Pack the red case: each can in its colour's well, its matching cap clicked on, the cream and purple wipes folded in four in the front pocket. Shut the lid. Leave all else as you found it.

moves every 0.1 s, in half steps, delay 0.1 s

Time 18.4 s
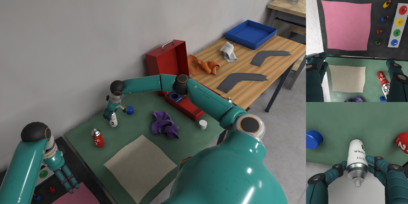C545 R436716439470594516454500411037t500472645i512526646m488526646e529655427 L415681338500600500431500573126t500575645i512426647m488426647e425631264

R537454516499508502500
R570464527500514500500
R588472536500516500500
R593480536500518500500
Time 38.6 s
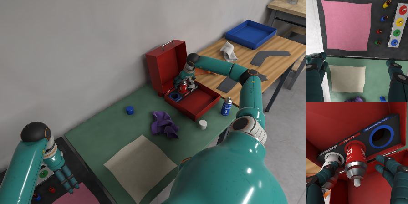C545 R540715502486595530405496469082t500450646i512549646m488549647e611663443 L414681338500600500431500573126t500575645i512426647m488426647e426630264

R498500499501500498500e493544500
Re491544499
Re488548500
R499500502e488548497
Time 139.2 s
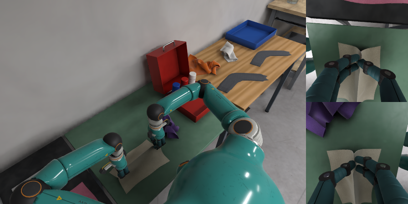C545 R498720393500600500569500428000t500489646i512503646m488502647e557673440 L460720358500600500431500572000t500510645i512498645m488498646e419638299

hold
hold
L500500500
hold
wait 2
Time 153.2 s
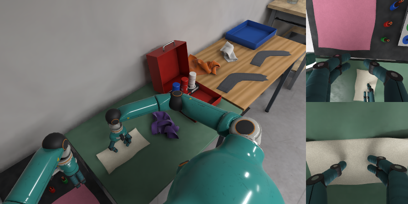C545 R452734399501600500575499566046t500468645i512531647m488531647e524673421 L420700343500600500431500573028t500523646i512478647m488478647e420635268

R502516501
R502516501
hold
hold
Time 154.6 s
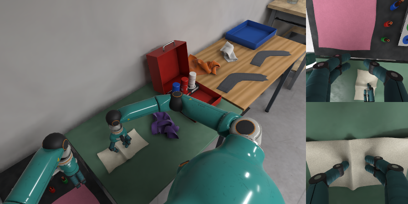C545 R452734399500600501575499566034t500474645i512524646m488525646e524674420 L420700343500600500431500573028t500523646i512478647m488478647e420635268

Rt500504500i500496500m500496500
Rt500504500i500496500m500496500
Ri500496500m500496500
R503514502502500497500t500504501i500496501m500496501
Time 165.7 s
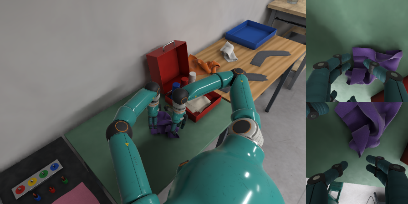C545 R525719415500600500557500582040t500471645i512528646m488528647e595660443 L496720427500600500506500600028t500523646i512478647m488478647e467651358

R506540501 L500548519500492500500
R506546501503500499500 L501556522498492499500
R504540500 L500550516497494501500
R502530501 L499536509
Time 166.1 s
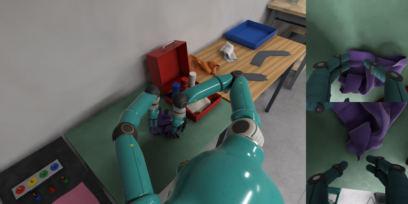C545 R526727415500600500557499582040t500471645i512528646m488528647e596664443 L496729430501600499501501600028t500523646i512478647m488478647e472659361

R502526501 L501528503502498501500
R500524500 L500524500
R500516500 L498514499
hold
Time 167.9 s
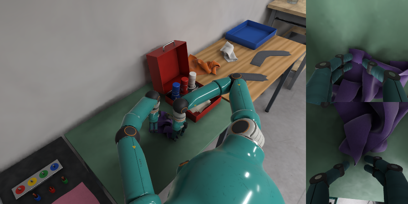C545 R526734415500600501557499582030t500475645i512523646m488522647e596667443 L496736432500600502499498600019t500519646i512483647m488483646e472662361

R500500500501500498500t500504500i500495500m500495500 Lt500495500i500505500m500505500
Rt500504500i500495500m500495500 Lt500495500i500505500m500505500
Rt500504500m500494500 Lt500495500i500505500m500505500
Rt500504500i500495500m500494500 Lt500501500i500506500m500505500
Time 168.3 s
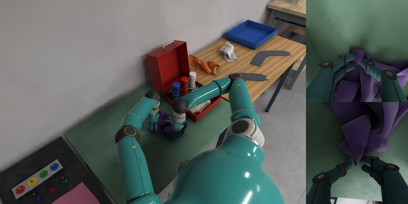C545 R527734415501600501557498582020t500480645i512517646m488517647e595668443 L496736432500600502499498600008t500514645i512488647m488489647e472662361

Rt500504500i500495500m500494499 Li500506500m500505500
Rt500504500i500495500m500494499 Li500506499m500505500
Rt500504500i500495500m500495500 Li500506499m500505500
Rt500504500i500495500m500496500 Li500506500m500505500
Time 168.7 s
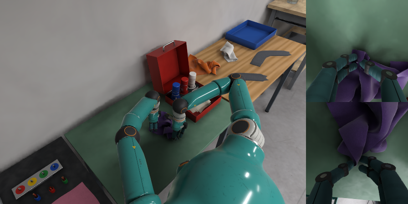C545 R526734415501600501557498582009t500485645i512512647m488510646e595668443 L496736431500600502499498600003t500513645i512493647m488494647e472662361

Rt500504500i500495500m500496500 Li500506500m500504500
Rt500504500i500495500m500495500 Lt500497500i500503499m500503499
R499500502t500504500i500495500m500495500 L500506500498500499500t500491497i500507496m500506496
Rt500504500i500495500m500495500 Lt500485494i500511494m500510494
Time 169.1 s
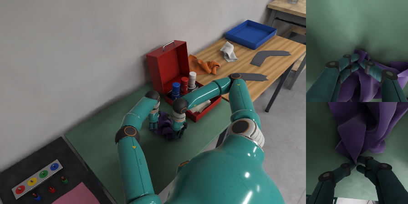C545 R526734415501600501557498582000t500490645i512507647m488505647e595668443 L496736431500600502499498600000t500514645i512497647m488499647e472662361

Rt500504500i500495500 Lt500485494i500512494m500510495
Rt500505500 L501506498
Rt500506500
Rt500507499
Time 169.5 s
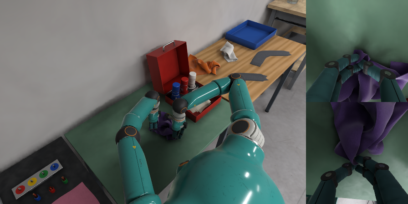C545 R526734416501600501557498582000t500492646i512504648m488502647e595668443 L496736431500600501499499600000t500510644i512497646m488504644e473663361

Rt500506497i500493497m500496498
Rt500511494i500488495m500491496
Rt500516491i500484492m500487493
Rt500517491i500484492m500487493
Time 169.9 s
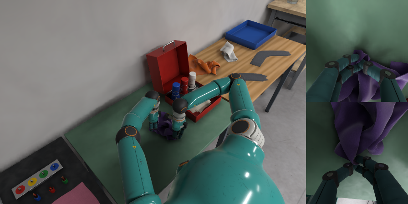C545 R526734416501600501557498582000t500494646i512504648m488500647e595668443 L496736432500600501499499600000t500510644i512497646m488504644e473663361

Rm500488494
hold
R500500500
R500492500 L501496498
R500478500 L501484498
R500466500 L500468500
R500460500 L500458500i500512494
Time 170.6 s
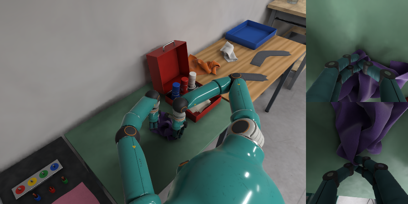C545 R526732415501600501557498582000t500495645i512502647m488500646e595666443 L496735431500600501499499600000t500509644i512497647m488504644e472662361

R498462499 L500460500
R498468499 L500468500
R499480502 L500482500
L500492500
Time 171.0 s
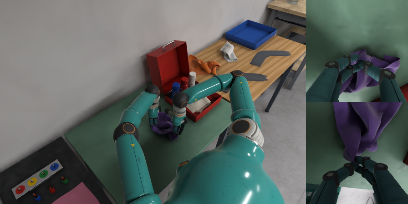C545 R526723415501600502557498582000t500495645i512502647m488500646e595662443 L496727431500600501499499600000t500509644i512497647m488504644e472657361

hold
hold
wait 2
R489486503500488500500 L483484494
R475470506500478500500 L466468486500498500500
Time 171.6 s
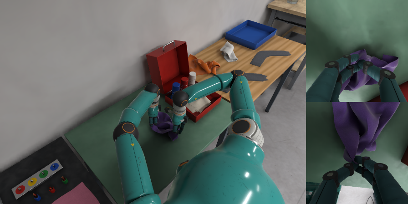C545 R526723416501600502557498582000t500495645i512502647m488500646e595662443 L496726431500600501499499600000t500509644i512497647m488504644e472656361

R464460509500470500500e471484506 L450454481500496500500
R460454511497466501500 L444450477498496499500
R459450513497464501500 L442446476498496499500
R459452513499464502500 L444446477500496500500
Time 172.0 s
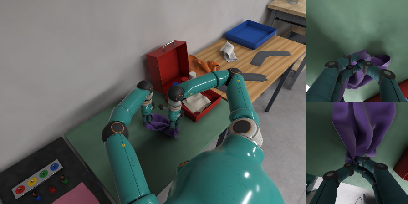C545 R520714417501600501538499593000t500496645i512502647m488500646e589659444 L486717428500600501496499600000t500509644i512497647m488504644e462650356

R460452511500464500500 L441448478499496502500
R459452510500464500500 L441446478497496501500t500488494
R455452512499464502500 L440444475498492499500
R454452514499464502500 L440444472498488499500e466464463
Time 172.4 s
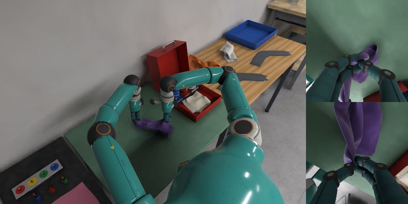C545 R511703420500600501511499599000t500496645i512501647m488500646e581657445 L473704423500600500493500600000t500509644i512497647m488504644e453643350

R451450515500466500500 L442446472500484500500
R448450515500466500500e449470492 L447450472500482500500
R443452517500464500500e453452488 L446450469498476499500
R437450518499464502500e448446482 L445448467498470499500
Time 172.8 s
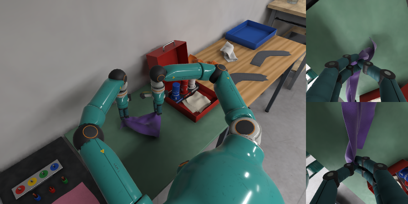C545 R500692423500600500484500599000t500496645i512501647m488500647e570652443 L460693416500600500482500598000t500509644i512497647m488504644e446636342

R435448519501464503500e444456480 L445448464499466502500
R433448518502464501500e440458475 L446450462499464502500
R435450519502464501500e438460471 L446450462500464500500
R434446520501464503500e439454465 L443446463500464500500
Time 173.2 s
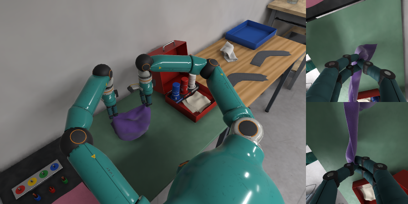C545 R486681426501600499457501590000t500496645i512500647m488500647e557642439 L448681409500600500458500591000t500509644i512497647m488504644e440630334

R435450519502466501500e435462460 L445450464498464499500
R439458519502468501500e439466458 L449460469497468501500
R455486519502476501500e456476468 L459484482499478502500
R476514516502488501500 L475514492500488500500
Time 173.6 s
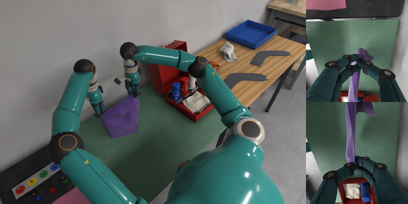C545 R471670430500600500435501576000t500496645i512500647m488500647e543633430 L436670401500600500435500576000t500509644i512497647m488504644e437625327

R500542500 L495542490
R517560484500498500500 L514560481
R528564473 L527564472499500502500
R534562464 L533564466
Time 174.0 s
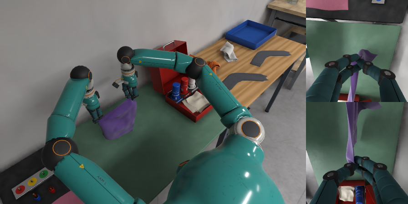C545 R470678430501600500431500572000t500496645i512500647m488500647e543636431 L435678398500600500431501573000t500509644i512497647m488504644e433627323

R540566459 L538566460
R543568453 L542568455
R545568450 L544568452
R545568450 L546568451500500500500
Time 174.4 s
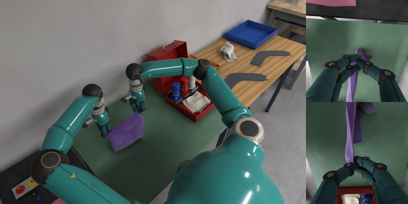C545 R478692421500600501431500572000t500496645i512500647m488500647e552642437 L443693389500600500431500573000t500509644i512497647m488504644e427631316

R545564453 L545566453
R545562453 L543564453e488508481
R544560452 L542560455
R543560453 L542558455
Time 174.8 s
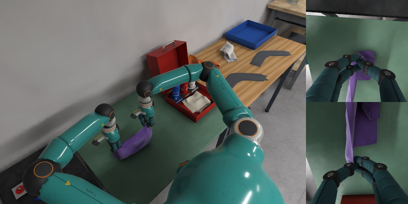C545 R488707411500600501431499572000t500496645i512500647m488500647e558647440 L453708378500600500431500573000t500509644i512497647m488504644e424633311

R543558453 L543558456
R542558455 L541558457
R535548463 L535548463500500500500
R528536470 L527538472
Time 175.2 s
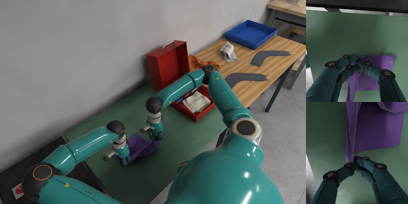C545 R498720401500600501431500572000t500496645i512500647m488500647e560654442 L462720368500600500431500573000t500509644i512497647m488504644e422637310

R515520483 L516520486
hold
R500500500
hold
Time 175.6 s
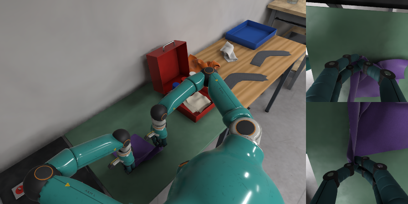C545 R501725397500600500431500572000t500496645i512500647m488500647e561656442 L466725365500600500431500573000t500509644i512497647m488504644e422639310

hold
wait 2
R513502487t500514493i500489494 L514504485
R527506472t500506496i500497497m500496497 L528508470t500494497i500505497m500499500
R535506463t500492499i500511499m500511499e503496499 L534508464t500505500i500491499m500487501
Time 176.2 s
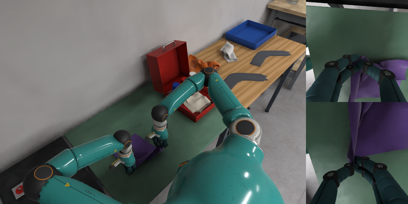C545 R503726395500600500431500572000t500496645i512500647m488500647e561656442 L468726362500600500431500573000t500509644i512497647m488504644e422639310

R534500464t500485500i500518500m500518500 L533500466t500513501i500483500m500482502
R516476482t500482501i500520501m500514500 L518476483t500515502i500482500m500478502
R499454502498500499500t500484502i500517501m500514501 L499452502m500483502
R488444512t500492501i500508501 L489444510t500504501
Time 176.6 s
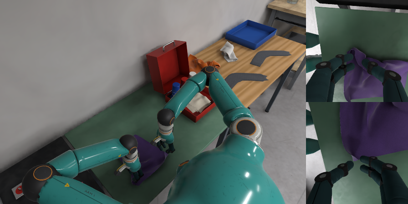C545 R508723389500600500431500572018t500482645i512517646m488515646e561655442 L473723357500600500431500573021t500521645i512481646m488485646e422638310

R488454512t500497500i500503500 L488454512t500501500i500498500e504472486
R493474507 L493474507
hold
hold
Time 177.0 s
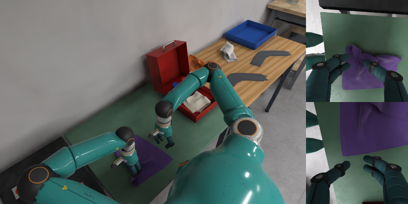C545 R507715391500600500431500572029t500477645i512522647m488522647e563650442 L471715359500600500431500573028t500523646i512478646m488478647e423632307

hold
R486498508500514500500 L515498509500514500500
R468496518500530500500 L532496520500528500500
R453494527500544500500 L548494529500542500500
R441492534500554500500e472494492 L561492535500554500500
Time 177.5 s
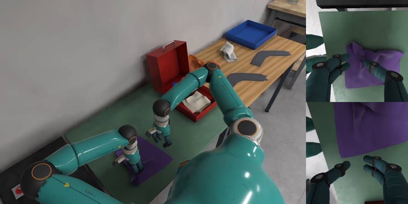C545 R502714394500600500443500582029t500477645i512522647m488522647e560650441 L476714362500600500442500582028t500523645i512478646m488478647e426633314

R437492538500560500500e469490490 L568490539500562500500e538500568
R434492539500562500500 L569490540500564500500e539496566
R435492537502564501500 L568490539501564498500
R438498537503564499500 L568496539501564498500
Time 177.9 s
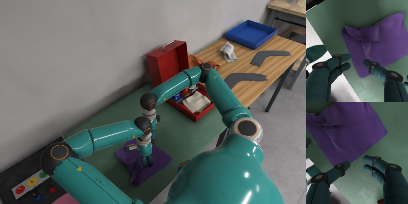C545 R489712401500600499479501598029t500477645i512522647m488522647e554648439 L489712369500600499480500598028t500523645i512478646m488478647e432632325

R439506535503562499500 L564506537500562500500
R442518533502562501500 L559518534500562500500
R452532529502560501500 L549532530501560498500
R462542524500556500500 L541542525501556498500
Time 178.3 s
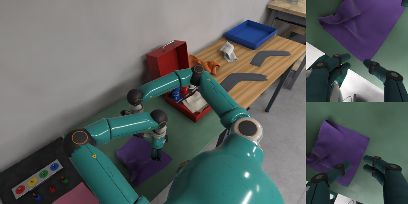C545 R476713408501600500528500596029t500477645i512522647m488522647e546650436 L503714377500600499528501596028t500523645i512478646m488478647e442636339

R472540516500544500500 L529540518501544498500
R482530510502530501500 L520530513500530500500e518518520
R490516505502516501500 L510516506502516501500e511502509
hold
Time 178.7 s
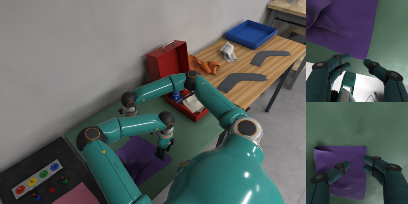C545 R469721412501600500559500581029t500477645i512522647m488522647e541655434 L510722382500600499559501581028t500523645i512478646m488478647e447643346

hold
hold
R500512500 L500516500
R498526499502498501500 L501530498500498500500
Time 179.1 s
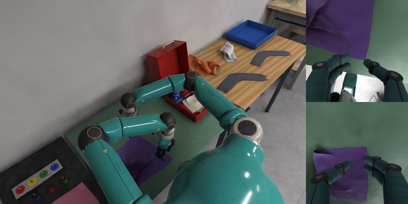C545 R468722412501600500561500580029t500477645i512522647m488522647e540655434 L510723382500600500561500579028t500523645i512478646m488478647e448643346

R498538496 L501542498
R498540496 L499546497
R498536496501498498500 L498540499499498502500
R499528497 L500530500
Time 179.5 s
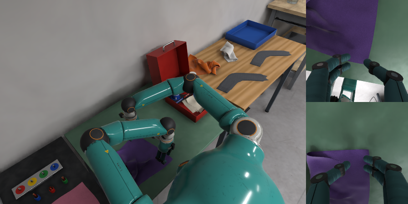C545 R468729412500600501560499580029t500477645i512522647m488522647e539659433 L510731381500600500560500580028t500523645i512478646m488478647e448648348

R500522500 L501524498500500500500
R500520500 L500520500
R500512500 L500512500
R500508500
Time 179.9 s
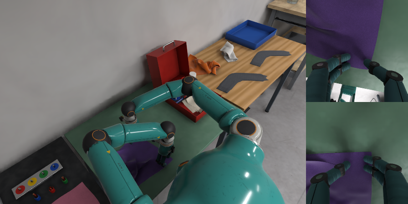C545 R468735412501600501559499581028t500477645i512522646m488522646e538662433 L511736382499600500560501580028t500523645i512478646m488478647e449651349

hold
Rt500500501
Rt500503501i500497501m500497501 L498508499t500497500i500504500m500504500
R500508500501500498500t500504500i500496500m500496500 Lt500496500m500505500
R500510500504500498500t500505500i500496500 Li500504500
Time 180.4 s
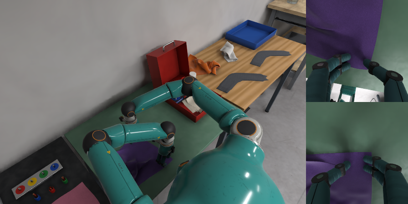C545 R468735412501600501559498581026t500478646i512521646m488521647e538662433 L511736382500600500560500580025t500522645i512479646m488479646e449651349

Rt500506500i500495500m500495500 Lt500496500i500504500m500504500
Lt500497501i500504501m500504501
R504510505502502497500t500505500i500496500m500496500 Lt500497501i500504501
Rt500506500i500495500m500495500 Lt500497500i500504500m500504500
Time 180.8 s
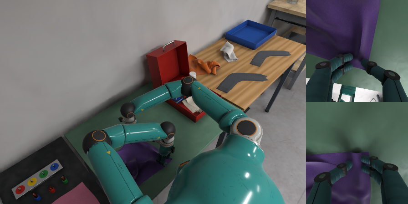C545 R467734411501600503559497581017t500482646i512516646m488516646e537662432 L511736381500600500560500580016t500517645i512484647m488484646e448651349

Ri500495500m500495500 L497510501497500501500t500496500i500505500m500505500
Rt500506500i500495500m500495500 Lt500496500i500505500m500505500
Rt500506500i500495500m500495500 Li500505500m500504500
R504510505502500497500i500495500m500495500 Lt500497501i500505500m500504500
